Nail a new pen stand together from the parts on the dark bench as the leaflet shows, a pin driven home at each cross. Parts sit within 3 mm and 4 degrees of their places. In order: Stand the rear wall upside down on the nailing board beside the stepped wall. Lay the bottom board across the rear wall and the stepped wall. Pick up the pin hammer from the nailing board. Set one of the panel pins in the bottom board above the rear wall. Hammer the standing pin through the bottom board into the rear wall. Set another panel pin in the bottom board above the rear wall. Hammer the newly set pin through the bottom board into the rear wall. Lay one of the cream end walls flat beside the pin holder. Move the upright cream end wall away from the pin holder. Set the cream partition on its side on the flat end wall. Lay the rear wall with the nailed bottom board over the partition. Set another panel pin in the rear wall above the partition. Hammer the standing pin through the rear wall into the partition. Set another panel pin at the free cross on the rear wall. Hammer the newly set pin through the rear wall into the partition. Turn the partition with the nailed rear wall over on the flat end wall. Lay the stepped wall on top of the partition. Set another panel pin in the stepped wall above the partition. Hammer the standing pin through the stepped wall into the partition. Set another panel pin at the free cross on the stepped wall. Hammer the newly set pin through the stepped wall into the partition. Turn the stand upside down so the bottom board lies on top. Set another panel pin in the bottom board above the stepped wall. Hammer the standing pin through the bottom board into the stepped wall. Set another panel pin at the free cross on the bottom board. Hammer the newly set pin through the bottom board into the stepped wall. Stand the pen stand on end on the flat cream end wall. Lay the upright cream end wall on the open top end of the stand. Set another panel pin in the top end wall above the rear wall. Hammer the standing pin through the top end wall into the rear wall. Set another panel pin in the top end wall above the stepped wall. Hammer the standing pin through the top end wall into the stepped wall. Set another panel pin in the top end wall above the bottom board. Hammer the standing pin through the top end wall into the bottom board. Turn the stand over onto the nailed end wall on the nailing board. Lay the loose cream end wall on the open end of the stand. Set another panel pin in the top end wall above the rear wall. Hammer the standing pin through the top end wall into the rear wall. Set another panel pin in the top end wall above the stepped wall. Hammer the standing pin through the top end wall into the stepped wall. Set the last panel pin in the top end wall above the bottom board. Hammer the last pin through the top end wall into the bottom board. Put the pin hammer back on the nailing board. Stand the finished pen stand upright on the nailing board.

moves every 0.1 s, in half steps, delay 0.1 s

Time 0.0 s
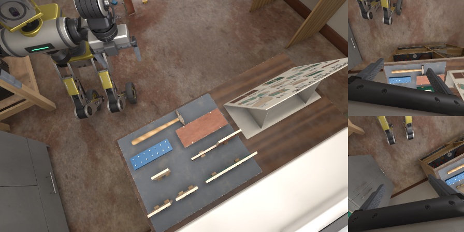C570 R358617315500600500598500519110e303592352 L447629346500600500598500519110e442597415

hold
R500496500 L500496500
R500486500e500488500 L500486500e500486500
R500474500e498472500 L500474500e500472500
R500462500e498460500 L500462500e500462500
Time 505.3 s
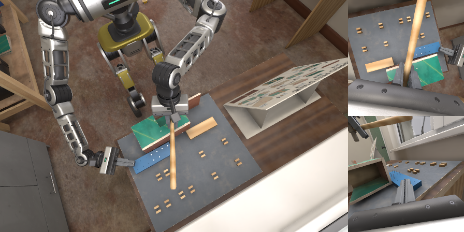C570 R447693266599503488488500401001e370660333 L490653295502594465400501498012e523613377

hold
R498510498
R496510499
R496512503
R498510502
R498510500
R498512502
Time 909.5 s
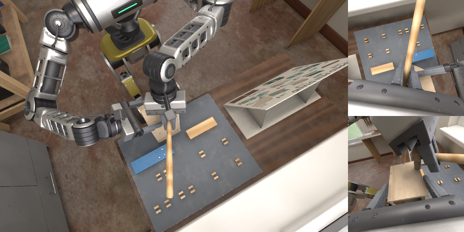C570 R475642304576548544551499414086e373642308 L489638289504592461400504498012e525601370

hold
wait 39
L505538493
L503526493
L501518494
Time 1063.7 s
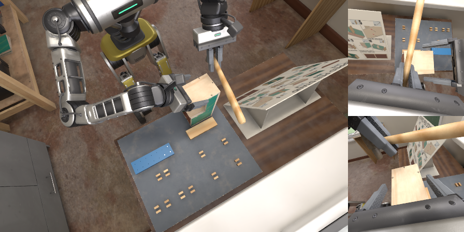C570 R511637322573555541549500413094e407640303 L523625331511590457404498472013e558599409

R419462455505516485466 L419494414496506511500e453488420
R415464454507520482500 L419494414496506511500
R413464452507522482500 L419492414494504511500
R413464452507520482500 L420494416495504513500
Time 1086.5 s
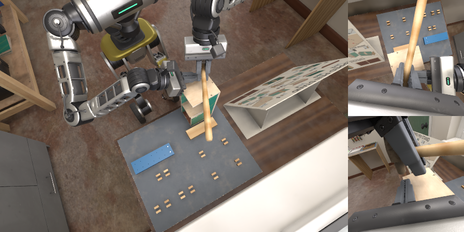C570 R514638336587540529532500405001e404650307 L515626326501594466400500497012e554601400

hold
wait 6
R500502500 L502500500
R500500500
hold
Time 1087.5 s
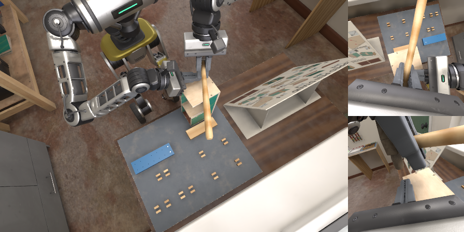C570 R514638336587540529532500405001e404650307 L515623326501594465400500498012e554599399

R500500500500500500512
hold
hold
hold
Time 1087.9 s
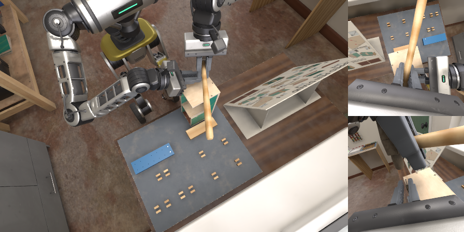C570 R514638336587540529532500405013e404649307 L515623326501594465400500497012e554599400

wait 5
R500498500
R498496498500500500540
R484494493500498502540
R474496483498494502540
R480496463497486507540
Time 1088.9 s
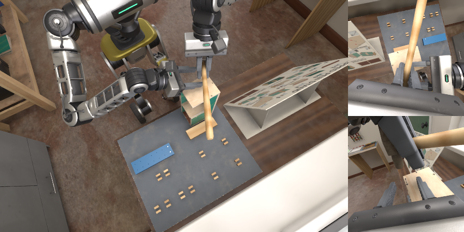C570 R512637335586541530533500406066e403649307 L515623326501594465400500497012e554599400

R496494448496478509539
R501492447496474509500 L500500500
R501494455496476509500
R501496473
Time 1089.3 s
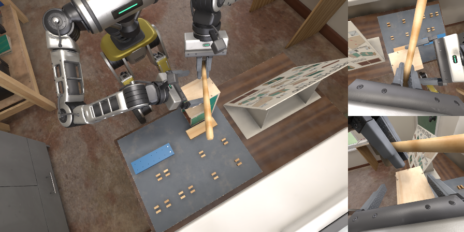C570 R511636324578547542547500412106e403644304 L515624326501594465400500497012e554599400

R500500492
R500512502500500500500
R502522502
R504526501
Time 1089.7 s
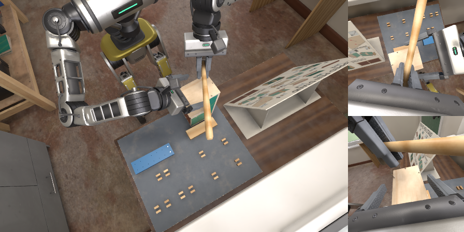C570 R511637322576549544550500414106e405642304 L515624326501594465400500497012e554599399

R503524504
hold
R500504500
hold
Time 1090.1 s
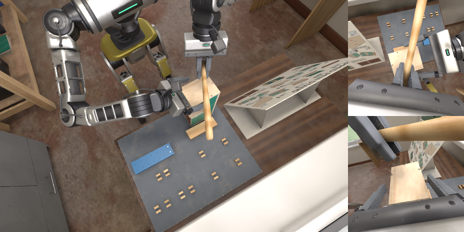C570 R511641323576548544550500414106e405644305 L515624326501594465400500497012e554599399

R500500500500500500485
hold
hold
hold
R500500500500500500488
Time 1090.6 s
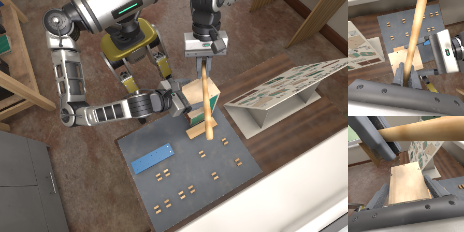C570 R511641323576548544550500414091e405644305 L515624326501594465400500497012e554599399

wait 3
R500500500500500500492
hold
R502502500
R502504500
R500506500
hold
hold
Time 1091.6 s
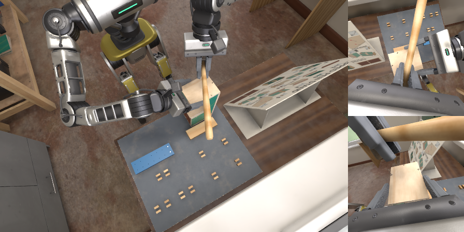C570 R511641323576548544550500414086e405645305 L515623326501594465400500497012e554599399

hold
L504568497500500498500e510528510
L503614495e515552513
L500528498e502510502
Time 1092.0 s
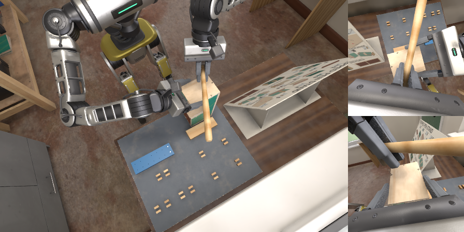C570 R511641323576548544550500414086e405645305 L515633326502594465400501497012e555601400

L494440501500500498500
L501494494
L504578499
L504518499
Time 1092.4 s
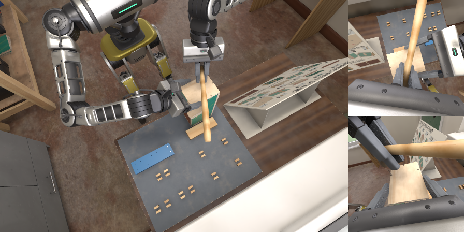C570 R511641323576548544550501414086e405645305 L514633326503593464400502497012e555601400

L498430500
R501506496 L501494494
L504592501
L504526501
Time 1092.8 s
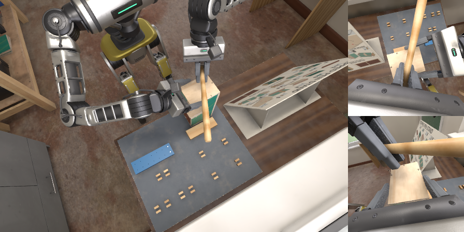C570 R511641323576548544550501414086e405645305 L514633326503593464400502497012e555601400

L496422501
L500490492
L504600501e513546514
L504534501e506512507
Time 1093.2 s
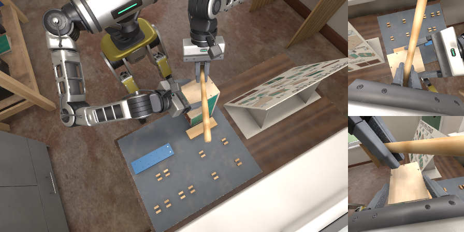C570 R511641323576548544550501414086e405645305 L514633326503593464400502497012e554601400

L496408503e486446491
L495394495
L495444503
hold
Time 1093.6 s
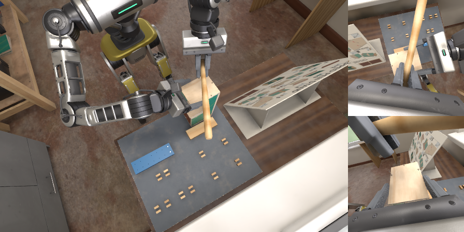C570 R511641323576548545550501414086e405645305 L514620326503593464400502497012e553597399

L502498500500500502500
hold
L502516500
L507600496
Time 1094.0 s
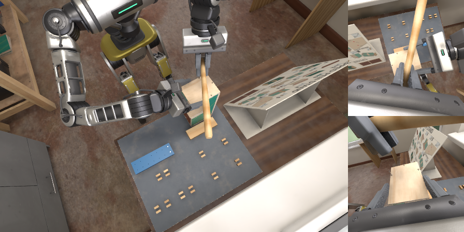C570 R511641323576548545550501414086e405645305 L514620326502593464400501497012e553596399

L509658496
L502536500500500500500
L496416503
L500488492
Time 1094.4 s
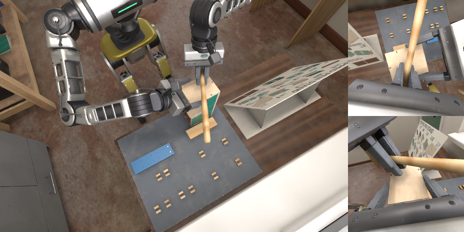C570 R512641323576548544550501414086e405645305 L515631326502594465400501497012e555604400

L504604501
L504536501
L496416503
L500488492e501492504
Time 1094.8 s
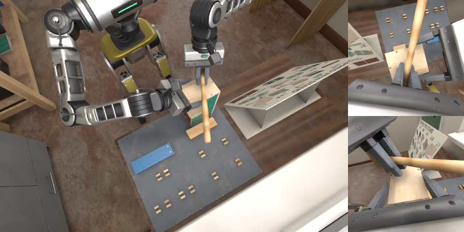C570 R512641323576548544550501414086e405645305 L515632326502594465400501497012e555604400

L504604499e513548514
L504536501e505516505
L496400503e483442487
L493386495
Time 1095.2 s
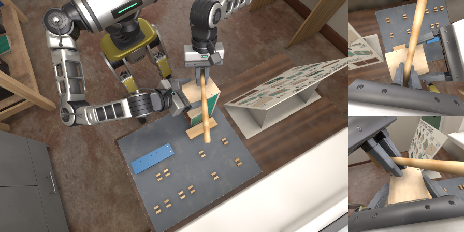C570 R512641323576548544550501414086e405645305 L515632326502594465400501497012e555604401

L493440504
hold
hold
L502516500
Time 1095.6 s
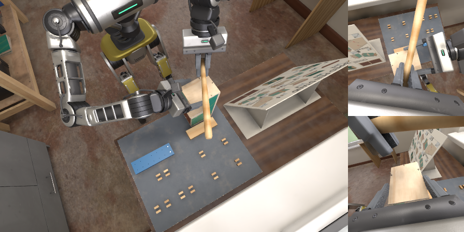C570 R511641323576548545550501414086e405645305 L514620326503593464400502497012e553596399

L508602498
L510664498498500500500
L502540500498500500500
L495416503
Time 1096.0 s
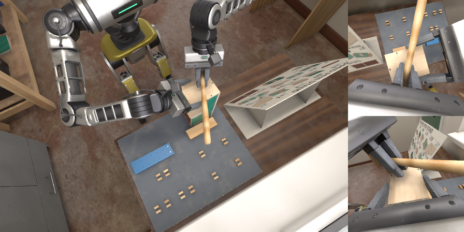C570 R511641323576548544550500414086e405645305 L515636326502593464400501497012e556605401

L500488492
L504606501
L504536501
L496416503
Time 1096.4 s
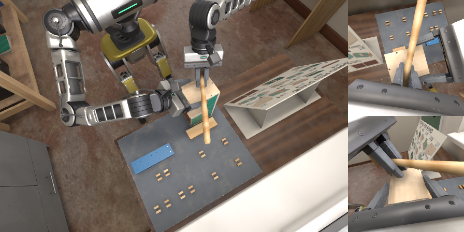C570 R511641323576548544550500414086e405645305 L515636326502593464400501497012e556605401

L500488492e501490504
L504606499
L504536501
L496400503
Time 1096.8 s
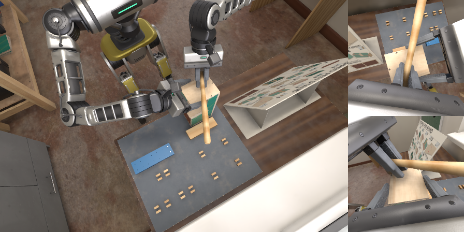C570 R511641323576548544550500414086e405645305 L515636326502593464400501497012e556605401

L493384493
L493440504
hold
hold
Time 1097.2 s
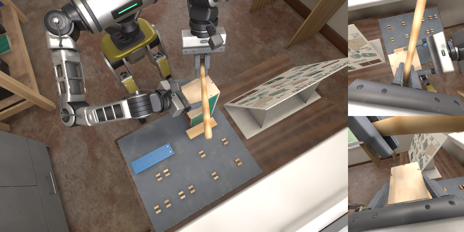C570 R511641323576548545550501414086e405645305 L514621326503593463400502497012e553597399

hold
L505602497498500500500
L511672496
L504550499498502500500
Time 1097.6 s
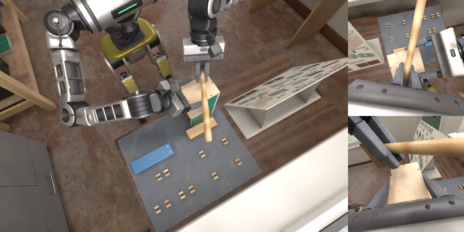C570 R511641323576548545550501414086e405645305 L515635326503593463400502497012e555601400

L495414503
L500488492e501490504
L506610499e513550516
L504538501e506514507
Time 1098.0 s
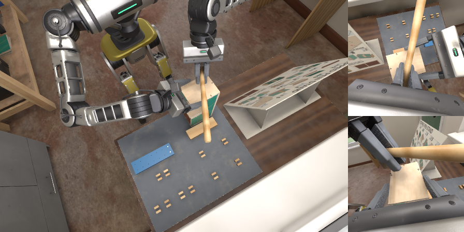C570 R511641323576548544550501414086e405645305 L515635325503592462400502498012e555602401

L496416503
L500488492496500499500
L504610501
L504538501
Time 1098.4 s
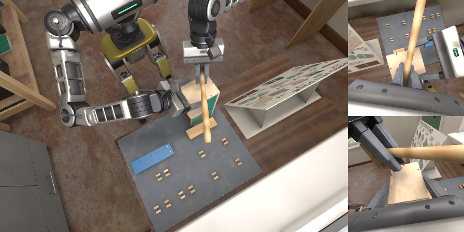C570 R511641323576548544550501414086e405645305 L515635325503592462400503497012e555602401

L496400503
L493384495
L493440506
hold
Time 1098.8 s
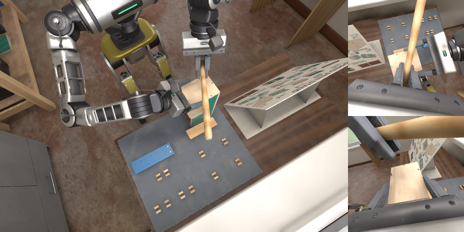C570 R511641323576548545550501414086e405645305 L514621326503592461400502497012e554598400

hold
hold
L507604496
L511676496
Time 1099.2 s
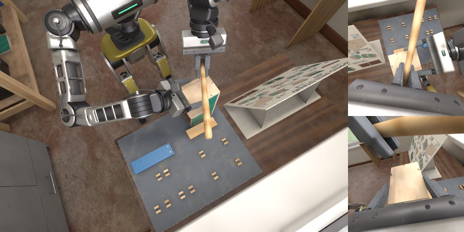C570 R511641323576548545550501414086e405645305 L514622325503592461400502497012e554598400

L502550500500502500500
L495412503e488448490
L500488492e501488504
L504612501
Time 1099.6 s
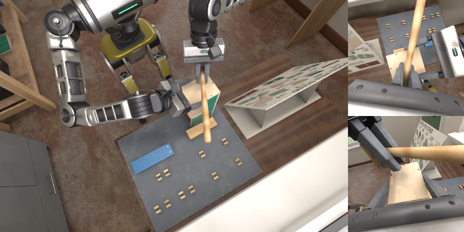C570 R511641323576548545550501414086e405645305 L514627325503592460400503498012e555602401

L505538503
L496412503
L500488492
L504612501
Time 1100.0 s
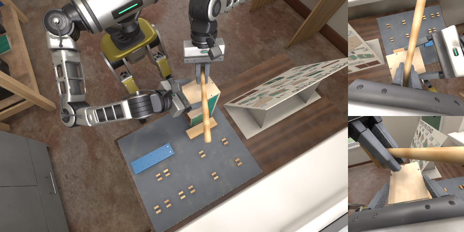C570 R511641323576548545550501414086e405645305 L514627325503592460400502498012e555602401

L506538501
R502504498500500500500 L501502496498500500500
hold
hold
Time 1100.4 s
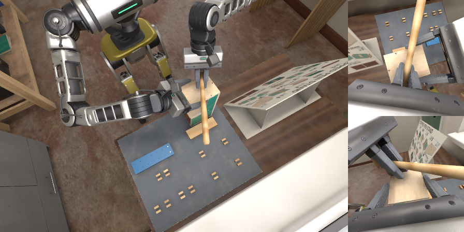C570 R511641323576547545550501414086e405645305 L515637325503592461400502498012e556606402

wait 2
L497500496500498502500
L495500495499498504500
L495504495
L498512498
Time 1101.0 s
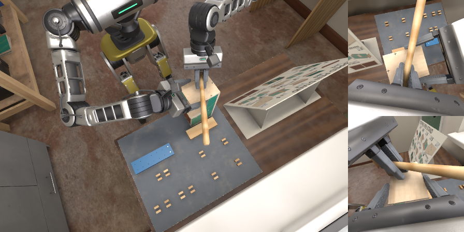C570 R511641323576548545550501414086e405645305 L514637325502592460400501497012e556606401

hold
hold
L500512498
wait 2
L502516498
L502520498
L502528498
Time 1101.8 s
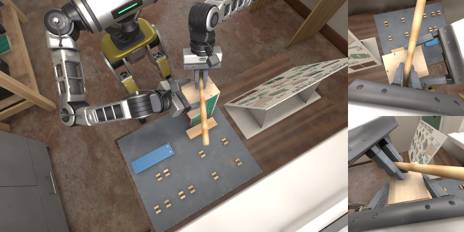C570 R511641323576548545550501414086e405645305 L514637325502592461400501497012e556606401

L504538497
L503546495
R504502497 L505552495
L505554495
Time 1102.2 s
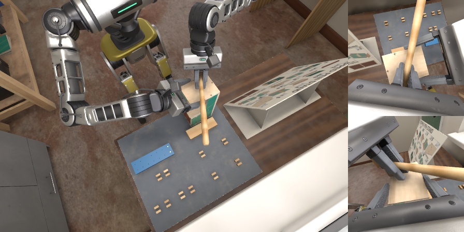C570 R511641323576548544550500414086e405645305 L514637325502592461400501497012e556606401

hold
hold
L505552493
hold
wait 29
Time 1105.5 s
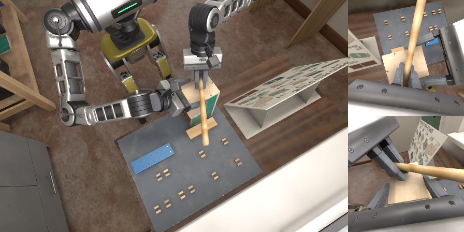C570 R511641323576548544550500413086e405645305 L514638325502592462400501497012e556606401

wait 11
L505548495
L503538495
L503526495
L501516496
L500510498
hold
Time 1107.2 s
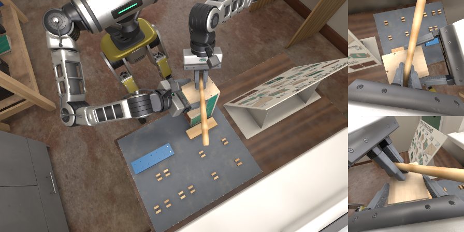C570 R511641323576548544550501414086e405645305 L514638325502592461400501497012e556606401

L500510498
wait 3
L500514500
L502520498
L502528498
